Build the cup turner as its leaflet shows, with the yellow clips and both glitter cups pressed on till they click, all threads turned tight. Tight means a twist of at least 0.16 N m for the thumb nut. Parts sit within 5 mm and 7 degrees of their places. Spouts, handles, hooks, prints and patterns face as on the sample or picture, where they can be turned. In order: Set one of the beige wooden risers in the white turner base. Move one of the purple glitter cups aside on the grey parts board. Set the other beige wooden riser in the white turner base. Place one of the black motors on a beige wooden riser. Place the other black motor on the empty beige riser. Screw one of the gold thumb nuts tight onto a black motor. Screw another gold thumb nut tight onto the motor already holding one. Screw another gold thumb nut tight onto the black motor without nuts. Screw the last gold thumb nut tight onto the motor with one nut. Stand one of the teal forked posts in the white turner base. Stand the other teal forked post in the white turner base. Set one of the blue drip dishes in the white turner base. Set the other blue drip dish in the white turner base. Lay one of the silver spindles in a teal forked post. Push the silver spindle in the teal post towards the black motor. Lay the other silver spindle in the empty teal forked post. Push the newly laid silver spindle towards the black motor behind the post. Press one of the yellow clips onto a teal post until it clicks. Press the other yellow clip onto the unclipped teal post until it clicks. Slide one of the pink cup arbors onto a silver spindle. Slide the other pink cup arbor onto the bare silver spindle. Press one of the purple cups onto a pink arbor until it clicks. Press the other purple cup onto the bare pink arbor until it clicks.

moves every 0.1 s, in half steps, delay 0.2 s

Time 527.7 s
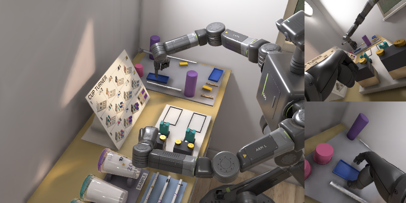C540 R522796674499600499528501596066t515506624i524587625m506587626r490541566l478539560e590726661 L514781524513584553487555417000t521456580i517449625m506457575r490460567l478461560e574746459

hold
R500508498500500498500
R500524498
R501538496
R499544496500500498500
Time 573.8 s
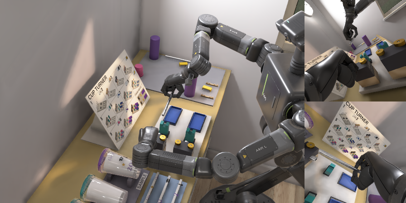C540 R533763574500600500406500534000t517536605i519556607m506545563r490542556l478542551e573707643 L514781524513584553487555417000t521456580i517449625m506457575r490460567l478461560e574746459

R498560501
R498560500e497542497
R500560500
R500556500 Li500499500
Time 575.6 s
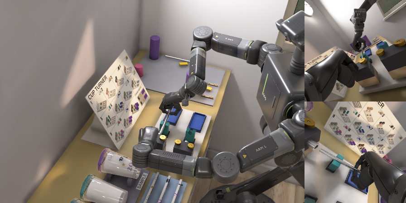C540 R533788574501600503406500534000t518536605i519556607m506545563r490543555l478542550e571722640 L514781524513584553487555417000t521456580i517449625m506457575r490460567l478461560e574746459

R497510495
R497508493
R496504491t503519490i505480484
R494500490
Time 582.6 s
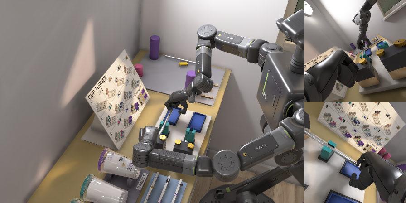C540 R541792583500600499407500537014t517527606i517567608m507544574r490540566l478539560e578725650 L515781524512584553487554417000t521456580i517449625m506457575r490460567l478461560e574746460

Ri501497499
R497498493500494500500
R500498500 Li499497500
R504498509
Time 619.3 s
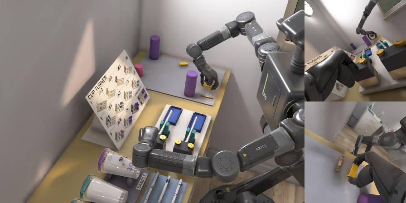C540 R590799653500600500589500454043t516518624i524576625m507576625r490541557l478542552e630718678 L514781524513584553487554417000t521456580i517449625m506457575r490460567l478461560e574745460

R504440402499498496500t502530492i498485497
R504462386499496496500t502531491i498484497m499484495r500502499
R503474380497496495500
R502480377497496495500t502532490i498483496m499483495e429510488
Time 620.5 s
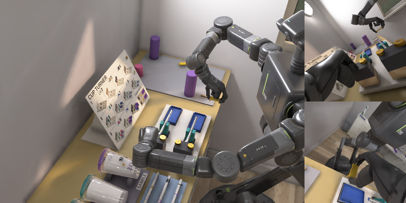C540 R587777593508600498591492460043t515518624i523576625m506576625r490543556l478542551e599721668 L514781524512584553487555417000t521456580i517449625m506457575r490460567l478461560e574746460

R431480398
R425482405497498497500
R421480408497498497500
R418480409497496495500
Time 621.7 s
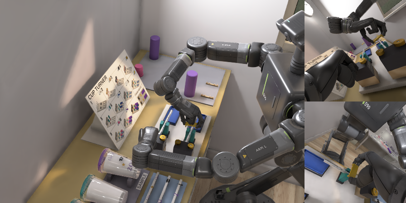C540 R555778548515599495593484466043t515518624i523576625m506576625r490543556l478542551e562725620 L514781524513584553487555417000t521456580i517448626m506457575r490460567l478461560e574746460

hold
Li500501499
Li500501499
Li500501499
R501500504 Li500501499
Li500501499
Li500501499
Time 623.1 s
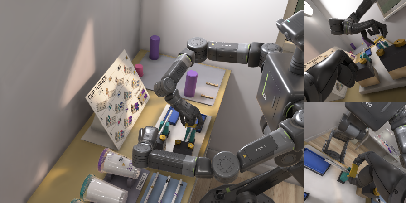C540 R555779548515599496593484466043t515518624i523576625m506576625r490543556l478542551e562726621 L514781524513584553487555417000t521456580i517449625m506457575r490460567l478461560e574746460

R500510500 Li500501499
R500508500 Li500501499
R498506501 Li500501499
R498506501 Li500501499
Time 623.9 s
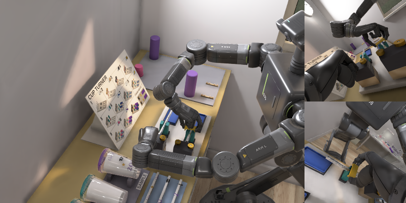C540 R555783548516599497593484467043t515518624i523576625m506576625r490543556l478542551e562728619 L514781524513584553487555417000t521456580i517449625m506457575r490460567l478461560e574746460

R504504499504500509500e500486502 Li500501499
R504504499507500516500t503537488i499481496m499481494 Li500501499
R506504499508500520500t503540486i499479495m499480493 Li500501499
R506506499506500520500t503541485m499479493 Li500501499
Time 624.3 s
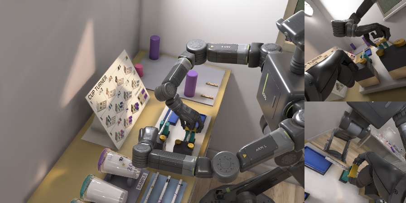C540 R556784548512599499593488467043t515518624i523576625m506576625r490543556l478542551e562728619 L514781524513584553487555417000t521456580i517449625m506457575r490460567l478461560e574746460

R504506501505500513500i498479495 Li500501499
R500506500 Li500501499
R498506501t504541485 Li500501499
R498508501 Li500501499
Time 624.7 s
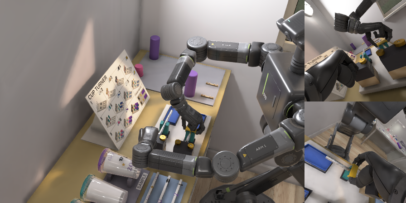C540 R557785548501600503594500466042t515518624i524575625m505576625r490543556l478542551e562725620 L514781524513584553487555417000t521456580i517449625m506457575r490460567l478461560e574745460

R500512502
R500516502
R500520502
R500524502 Li500501499
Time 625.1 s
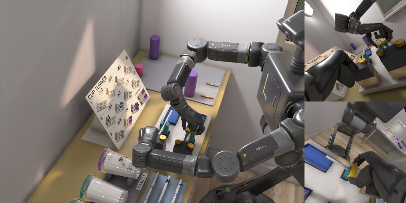C540 R557785548501600503594500466042t515518624i524575625m505576625r490543556l478542551e562725620 L514781524513584553487555417000t521456580i517449625m506457575r490460567l478461560e574745460

R500526502 Li500501499
R499530504 Li500501499
R497534503 Li500501499
R497536503 Li500501499
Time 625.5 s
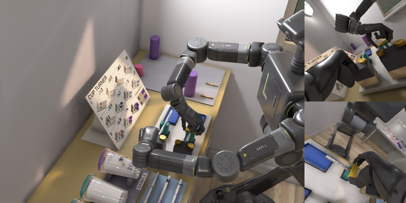C540 R557786548501600503594500466042t515518624i524575625m505575624r490543556l478542551e562725619 L515781524512584553487555417000t521456580i517449625m506457575r490460567l478461560e574745460

Li500501499
R500514502t504539485i498479495m500480494 Li500501499
Li500501499
R500516502500500500500 Li500501499
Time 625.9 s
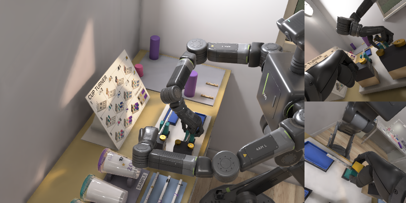C540 R556789548501600503594500466033t516523623i524572625m505571624r490544556l478542551e562727619 L514781524513584553487555417000t521456580i517449625m506457575r490460567l478461560e574745460

Li500501499
Li500501499
Li500501499
R498514501t502531490i498485496m500485495 Li500501499
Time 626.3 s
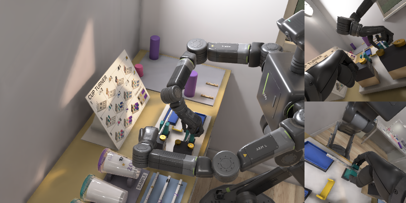C540 R557789548501600503594500466033t516522624i524571625m505571624r490544556l478542551e562727619 L514781524512584553487555417000t521456580i517449625m506457575r490460567l478461560e574745460

R498510501t501511498i499495499m500495499 Li500501499
R499504504t500499500i500501500m500501500 Li500501499
R499502504t500499500i500501500
Rt500499500i500502500m500502500
R498492501t500498500i500502500m500502500e498488500 Li500501499
R498480501t500494500i500505500m500506500r500499501l500499501
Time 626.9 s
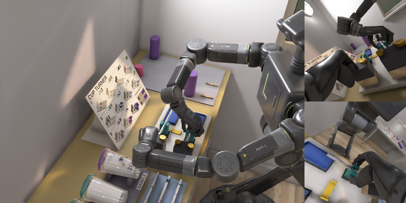C540 R557789548501600503594500466038t516520624i524573625m505573624r490544556l478542551e562727619 L514781524513584553487555417000t521456580i517449625m506457575r490460567l478461560e574745460

R498470500t500488500i500511500m500511501r500499502l500500503
R500472500i500511500m501512501r500498506l501498505
R500482500m501507500r500499504l500499503
R500492502t499498500m501503500r500498506l501498505
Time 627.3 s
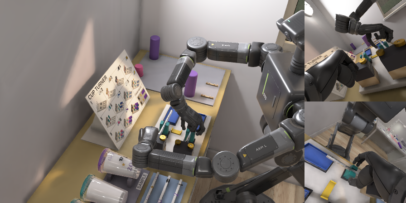C540 R556785548501600503594500466054t516512624i524581625m505581625r490542557l478541553e562725620 L514781524513584553487555417000t521456580i517449625m506457575r490460567l478461560e574745460

Rr500499505
Rt499506500i499496500m500497500r500499505l501499504
Rt500507500i499494500m500495500
hold
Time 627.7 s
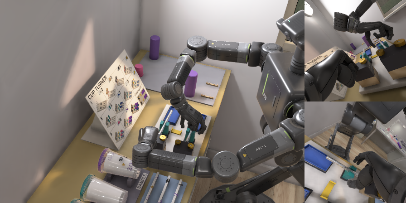C540 R557784548501600503594500466063t515508624i524586625m506586625r490540564l479539558e562724620 L514781524513584553487555417000t521456580i517449625m506457575r490460567l478461560e574745460

Rt500505500i500495500m500495500
Rt500504500i500495500m500495500
Ri500495500m500495500
Rt500503500i500495500m500495500
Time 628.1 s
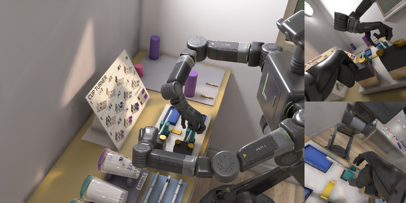C540 R557784548501600503594500466049t515515624i523579625m506580625r490540566l479539560e562724620 L514781524513584553487555417000t521456580i517449625m506457575r490460567l478461560e574745460

Rt500503500i500495500m500495500
Rt500503500i500496500m500495500
Rt500503500i500496500m500495500
Rt500503500i500496500m500495500
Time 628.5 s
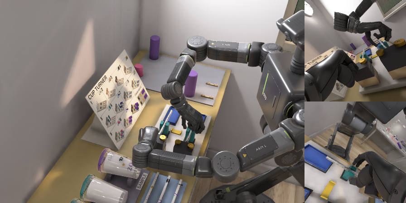C540 R557784548501600503594500466039t515519624i523573625m506574625r490540566l479539560e562724620 L514781524513584553487555417000t521456580i517449625m506457575r490460567l478461560e574745460

Rt500503500i500496500m500495500
Rt500503500i500496500m500495500 Li500500499
Rt500503500i500496500m500495500
Rt500504500i500496500m500497500
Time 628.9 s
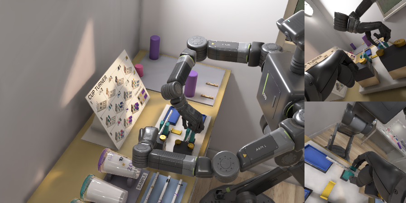C540 R557784548501600503594500466031t515522624i523568625m506569625r490540566l479539560e562724620 L514781524513584553487555417000t521456580i517449625m506457575r490460567l478461560e574745460

Ri500496500m500500499
Rt500504500i501500500m500500499 Li500501499
Ri500501500 Li500501499
Rt500503500
Rt500503500
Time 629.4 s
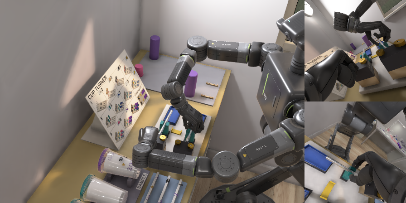C540 R557784548501600503594500466025t515527624i524566626m507568625r490540566l479539560e562724620 L514781524513584553487555417000t521456580i517449625m506457575r490460567l478461560e574745460

Rt500499500i500499500
Rt501514496i499491498m499492498r500500499l500500498
Rt503529489i498484495m499485495r500500497
Rt505540481i497478492m499480491l501500497
Rr500500497 Li500501499
Rr500500497l501501497
hold
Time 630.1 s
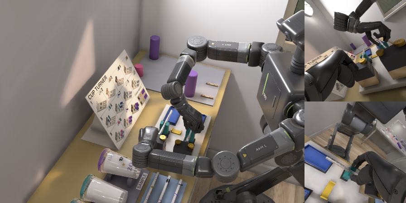C540 R557784548501600503594500466024t515528624i524566626m506568625r491540563l479539557e562724620 L514781524513584553487555417000t521456580i517449625m506457575r490460567l478461560e574745460

Rr500500497l500500498 Li500501499
Rr499500497l500500498 Li500501499
R498502501 Li500501499
Rr500501497l500501498 Li500501499
Li500501499
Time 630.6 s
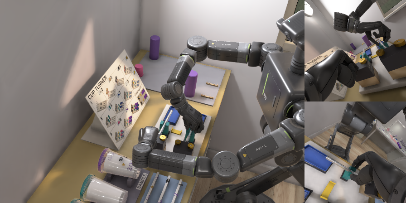C540 R557784548502600503594500466023t514528624i524565626m506568625r490540560l479539554e562724620 L514781524513584553487555417000t521456580i517449625m506457575r490460567l478461560e574745460

Li500501499
Rr499501499l500501499 Li500501499
Li500501499
Li500501499
Rr500501499l500501499 Li500501499
Li500501499
R498504501 Li500501499
Li500501499
Li500501499
Li500501499
Li500501499
Li500501499
Li500501499
Li500501499
R498506501
R498512501
R498516501
R498520501
R498526501 Li500501499
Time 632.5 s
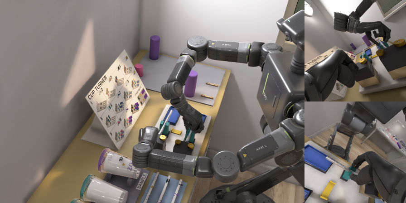C540 R557784548502600503594499466023t514528624i524565626m507568625r490542556l478542551e562724620 L514781524512584553487555417000t521456580i517449625m506457575r490460567l478461560e574745460

R496530501 Li500501499
R496534501 Li500501499
R496540501 Li500501499
R496544501
R496548501
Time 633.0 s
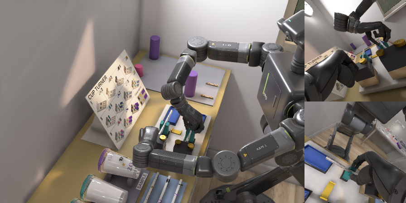C540 R557784548502600502594499466023t514528624i524565625m507568625r490542556l478542551e562725620 L515781524512584553487555417000t521456580i517450625m506457575r490460567l478461560e574745460

R496502501
R494502501500500500500
R494502499 Li500500499
hold
hold
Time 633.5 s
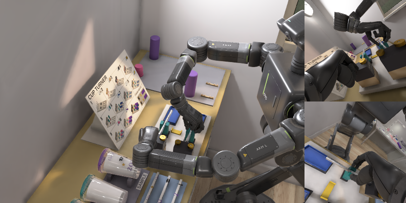C540 R557784548502600503594499466023t514528624i524565625m507568625r490542556l478542551e562725620 L514781525513584553487555417000t521456580i517450625m506457575r490460567l478461560e574745460

hold
R496484499
R496464499
R497446497e498470501
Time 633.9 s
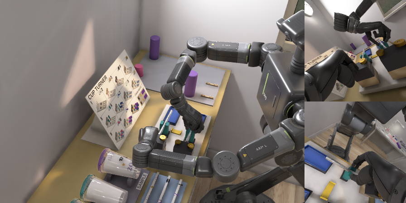C540 R557784548502600503594499466023t514528624i524565625m507568625r490542556l478542551e562725620 L514781524512584553487555417000t521456580i517450625m506457575r490460567l478461560e574745460

R500448500t503516492i498485495m500492498r500501500e498468501
R502466500t498481508i501507502m501510506r500500502l501499502 Li500500499
Rt498486508i500502502m501505506r500498510l501497509
R500498502t498489507i499500502m500503505
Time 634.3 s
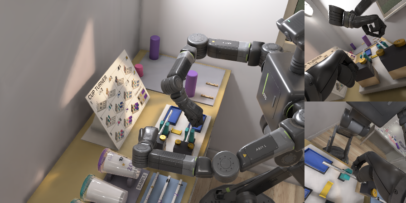C540 R556775548502600503594499466000t517551617i524555623m506553620r490543556l478542551e561721620 L514781524513584553487555417000t521456580i517449625m506457575r490460567l478461560e574745460

Rt500499502i500498501m500498501
Rt500504501i500496500m500495500
R500500500t500505500i500495500m500494500
Rt500500501i501500501m500494499
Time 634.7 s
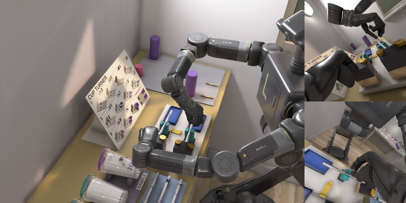C540 R557774548502600503594499466003t515539624i524557626m506558625r490540566l479539560e561720621 L514781524513584553487555417000t521456580i517449625m506457575r490460567l478461560e574745460

Rt500485503i501516504m499489490
Rt499468503i499533503m498485472
Rt500459500i493539499m499490458
Rt501460496i494531497m500500461
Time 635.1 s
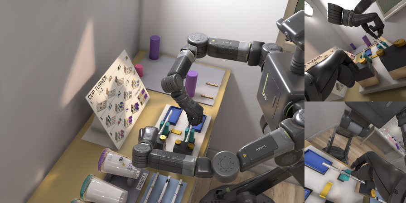C540 R557774548502600503594499466006t515534627i525564629m506547620r490540566l479539560e561720621 L514781524513584553487555417000t521456580i517449625m506457575r490460567l478461560e574745460

Ri495520495m502503479
Ri496514496
Rt500494498m501501497
hold
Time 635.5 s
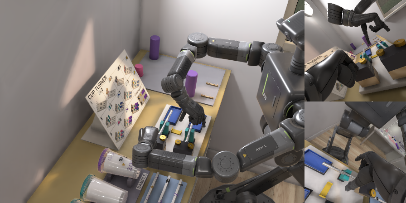C540 R557774548502600503594499466065t516491624i518600625m506542577r490540566l479539560e561720621 L514781524513584553487555417000t521456580i517449625m506457575r490460567l478461560e574745460

hold
R497500503500508498500t500504501i500499500
R497500505503516497500t499512502i499493502
R494502507503526495500t499517502i499488502
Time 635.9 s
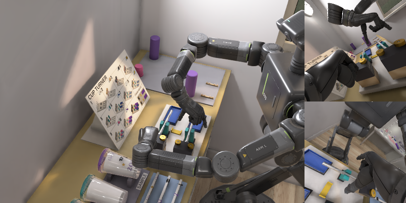C540 R557774548502600503594499466072t515488623i516606624m506543574r490540566l479539560e561720621 L514781524513584553487555417000t521456580i517449625m506457575r490460567l478461560e574745460

R494502509503534495500t500514500i500484501
R493504511504540493500t500510500i500487500
R493502513506540493500t500510500i500490500
R493502511506540493500t500513500i500489500e512496529
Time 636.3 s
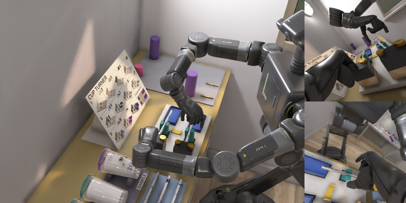C540 R556775549506600504586497449047t515505625i515591626m506543574r490540566l479539560e562721624 L514781524513584553487555417000t521456580i517449625m506457575r490460567l478461560e574745460

R493502511506542493500t500513500i500488500e513492532
R493502511506542493500t500510500i500489500
R493504513504542493500t500508500i500488500
R493502513504540493500t500509500i500488500
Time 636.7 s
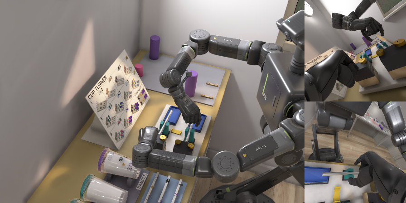C540 R555775551512599506569496428027t515518625i515577625m506543574r490540566l479539560e565720630 L514781524513584553487555417000t521456580i517449625m506457575r490460567l478461560e574745460

R493502511504540491500t500510500i500488500
R493502511506540491500t500509500i500494500
R493504511506540493500t500505500i500496500e518492531
R493502511506540493500t501502499i501496499e518488531
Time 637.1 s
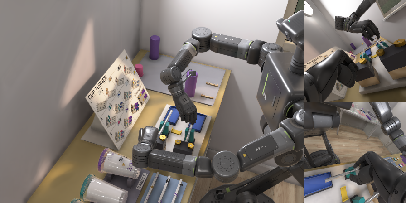C540 R554776553519598505547495412010t515529625i515564626m506543574r490540566l479539560e568721636 L514781524513584553487555417000t521456580i517449625m506457575r490460567l478461560e574745460

R493502511506540493500t501508497i502489497m500500498r500500499l500500498e518490529
R493502513506542493500t500501500i500499500m500501500r500500501l501500500e520494529
R491502512504542493500l501500500e520490529
R493504513504540493500m500500501r500500501l500500501
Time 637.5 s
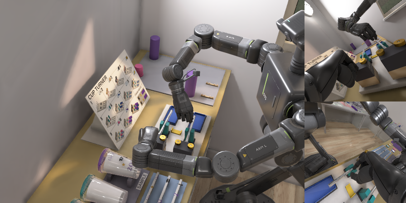C540 R553776555525597503522498402000t516535623i517556624m507543573r490540565l479539559e571719641 L514781524513584553487555417000t521456580i517449625m506457575r490460567l478461560e574745460

R493504511506540493500
R493502511506540493500i500501500
R493500511504542493500
R493502513500542492500
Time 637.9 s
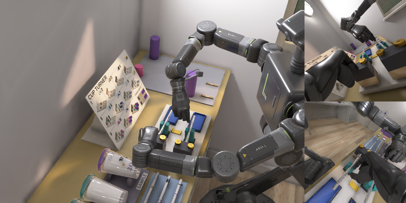C540 R552777557529596499494501400004t515533625i516560626m507544574r490540566l479539560e575717647 L514781524513584553487555417000t521456580i517449625m506457575r490460567l478461560e574745460

R495502513499540494500
R493504513497540493500
R495502513496540493500e528488529
R495502513494542492500e527486527
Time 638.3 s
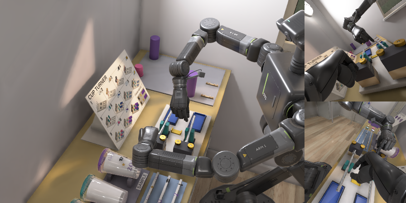C540 R551777559533594491468502405004t515533625i516560625m507543574r490540566l478539560e579716652 L514781524513584553487555417000t521456580i517449625m506457575r490460567l478461560e574745460

R495502513493540494500
R495506513493540494500
R493502513493540494500
R495502513493542494500
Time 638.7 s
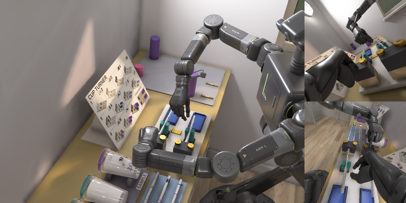C540 R551778561533592478444501417004t515533625i516560625m507543574r490540566l478539560e584714657 L514781524513584553487555417000t521456580i517449625m506457575r490460567l478461560e574746460

R495502513493542494500 L504526501
R495504513494540492500
R495504513494540492500 L504528501
R497504512494540492500
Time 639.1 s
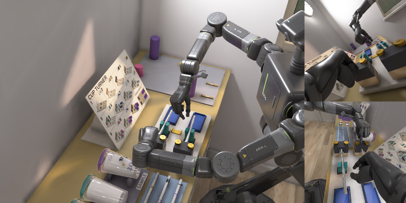C540 R549778563528590466423500436004t515533625i516560625m507543574r490540566l478539560e589713661 L514781525513584553487555417000t521456580i517450625m506457575r490460567l478461560e574746460

R497502512493542494500
R497502512493542494500
R495502511493542494500e522522513
R495504511494542492500e518524510
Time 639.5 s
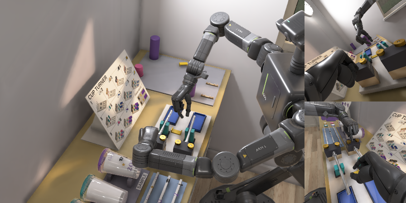C540 R549779565522587455409501458004t515533625i516560625m507543574r490540566l478539560e593714664 L514781525512584553487555417000t521456580i517450625m506457575r490460567l478461560e574746459

R495502511494542492500e515522507
R495504511493542494500e514524509
R495502511493540494500 Li500499500
R496502509493540494500
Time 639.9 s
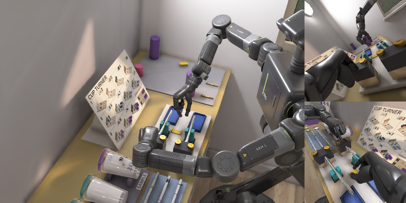C540 R548779567512584447401504484004t515533625i516560625m507543574r490540566l478539560e597718667 L514781525513584553487555417000t521456580i517450625m506457575r490460567l478461560e574745460

R496506509493538494500
R497518505495532495500
R497528503497520497500
R498524501499510498500
